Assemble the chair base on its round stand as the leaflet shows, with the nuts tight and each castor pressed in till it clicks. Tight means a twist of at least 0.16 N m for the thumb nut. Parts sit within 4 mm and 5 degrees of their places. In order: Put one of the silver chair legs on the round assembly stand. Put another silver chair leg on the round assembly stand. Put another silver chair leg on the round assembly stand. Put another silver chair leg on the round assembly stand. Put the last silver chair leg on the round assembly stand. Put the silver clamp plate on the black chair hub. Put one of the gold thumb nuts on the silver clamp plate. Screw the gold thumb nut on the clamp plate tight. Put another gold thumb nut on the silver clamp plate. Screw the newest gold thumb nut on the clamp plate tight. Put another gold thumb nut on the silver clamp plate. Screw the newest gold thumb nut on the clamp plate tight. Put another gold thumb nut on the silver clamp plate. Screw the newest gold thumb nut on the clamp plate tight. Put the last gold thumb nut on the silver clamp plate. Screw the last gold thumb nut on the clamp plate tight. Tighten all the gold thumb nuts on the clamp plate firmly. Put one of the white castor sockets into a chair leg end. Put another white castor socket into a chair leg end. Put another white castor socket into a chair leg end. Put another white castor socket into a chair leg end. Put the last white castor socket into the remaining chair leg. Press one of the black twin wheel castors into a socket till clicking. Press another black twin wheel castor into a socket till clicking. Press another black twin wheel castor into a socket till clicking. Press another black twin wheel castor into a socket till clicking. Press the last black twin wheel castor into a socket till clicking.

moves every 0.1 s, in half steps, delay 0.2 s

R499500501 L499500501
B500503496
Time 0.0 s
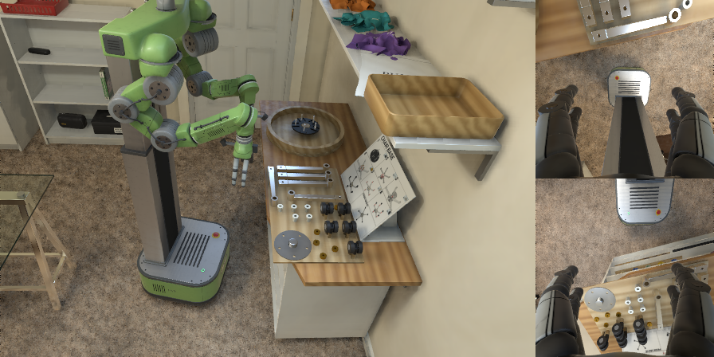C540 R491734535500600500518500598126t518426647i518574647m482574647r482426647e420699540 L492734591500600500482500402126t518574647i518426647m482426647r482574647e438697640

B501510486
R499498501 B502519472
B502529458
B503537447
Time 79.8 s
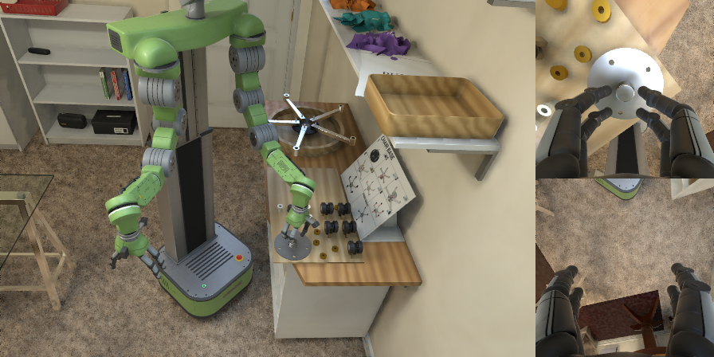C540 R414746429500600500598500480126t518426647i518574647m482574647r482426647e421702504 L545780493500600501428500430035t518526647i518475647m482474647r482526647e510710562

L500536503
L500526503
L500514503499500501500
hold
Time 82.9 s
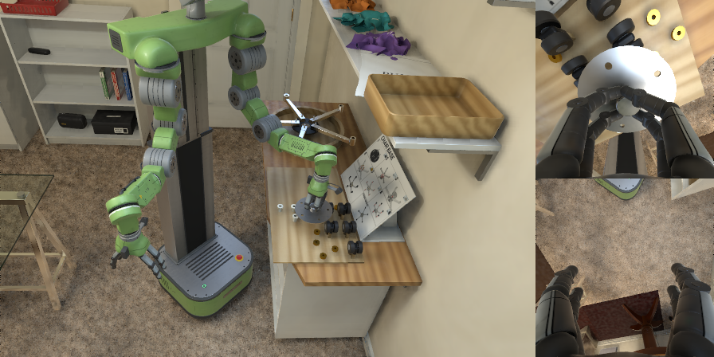C540 R414746429500600500598500480126t518426647i518574647m482574647r482426647e421702504 L569761524500600500455500411000t521501640i518491644m482491644r482517647e514709577

L555494610501464499500m500511495r500479491
L552494613501462499500t497503502
L547494615503462500500i500511495m500510495r500480491
L542494617503462500500
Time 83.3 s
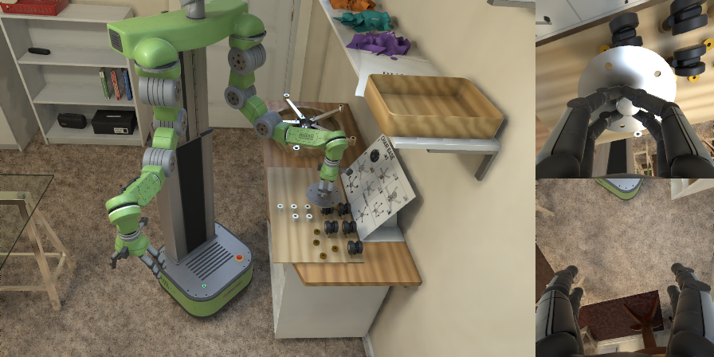C540 R414746429500600500598500480126t518426647i518574647m482574647r482426647e421702504 L581760547500600499481499402000t521501640i518491644m482492644r482518647e515710586

L537494617501462499500
L531494617501460499500t497504502i500510495m500509495r500481492
L525494620501460499500
L521494621500460500500
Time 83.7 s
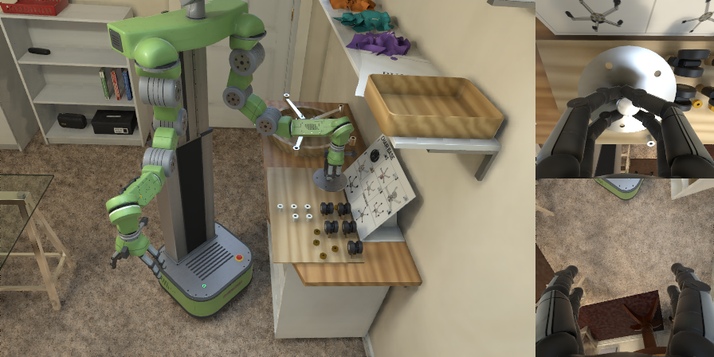C540 R414746429500600500598500480126t518426647i518574647m482574647r482426647e421702504 L590760575500600500514500401000t521501640i518491644m482492644r482518647e516710593

L517494623500462500500
L513492621503462500500
L507494622503462500500i500511495m500510495r500479491
L501494622501460499500
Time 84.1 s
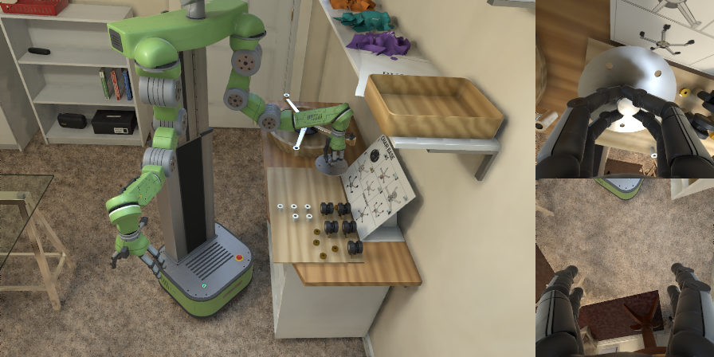C540 R414746429500600500598500480126t518426647i518574647m482574647r482426647e421702504 L593759598499600499538500408000t521501640i518491644m482492644r482518647e517710600

L496494622501460499500
L492492623503462500500
L486492623503464500500
L480494620501464499500
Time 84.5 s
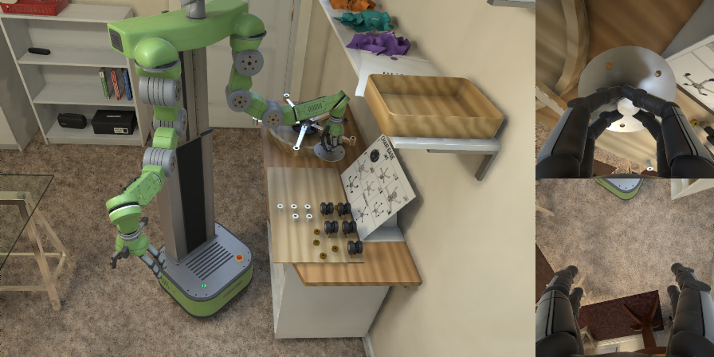C540 R414746429500600500598500480126t518426647i518574647m482574647r482426647e421702504 L593759625500600500563500423000t521502640i518491644m482492644r482518647e519709608

L477494618501464499500
L472494618501464501500
L467492616501464501500
L462492614501466499500
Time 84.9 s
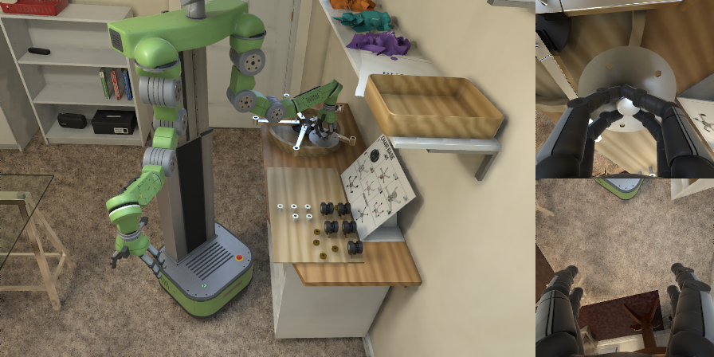C540 R414746430500600500598500480126t518426647i518574647m482574647r482426647e421702504 L588759651500600499582500443000t521502640i518491644m482492644r482518647e520708616

L456492611501466499500
L452494607503468500500
L455498601503470500500
L463506581503476500500
